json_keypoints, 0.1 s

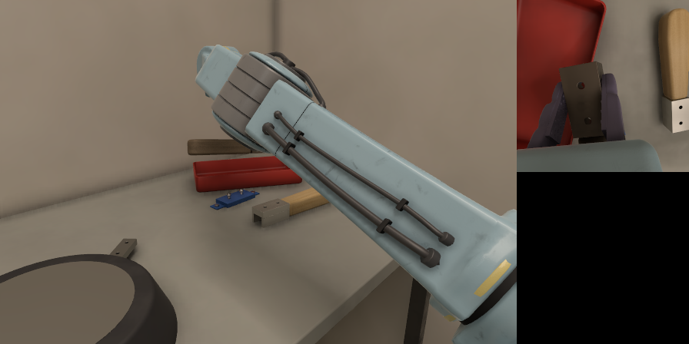R 678 -281 112, -22 -47 -85, -98 8 20, 33. Camera 140 272 293, 68 -67 -31, -70 -71 -1
{"arm": {"points": [703.9, -224.3, 214.9, 703.9, -283.1, 106.9, 651.7, -278.6, 117.7]}}

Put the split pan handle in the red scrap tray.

{"arm": {"points": [703.4, -246.9, 212.0, 691.5, -317.4, 115.1, 672.7, -310.5, 114.5]}}
